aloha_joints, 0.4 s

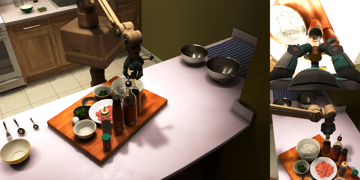R joints -49 67 110 0 90 41, 527 564 314, 0 0 -100, 99 13 0, 24, tips 0 -20 119, 18 11 119, -23 13 119. Torso joints 408. Camera 1573 996 1081, -73 -30 -61, -37 93 -2
[-0.849, 1.168, 1.917, -0.003, 1.574, 0.716, 0.18, 0.000, -0.020, 0.119, 0.018, 0.011, 0.119, -0.023, 0.013, 0.119, 0.408]

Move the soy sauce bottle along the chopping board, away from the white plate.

[-0.871, 1.169, 1.903, -0.003, 1.565, 0.433, 0.07, -0.001, -0.005, 0.109, 0.000, 0.001, 0.103, -0.004, 0.001, 0.104, 0.408]
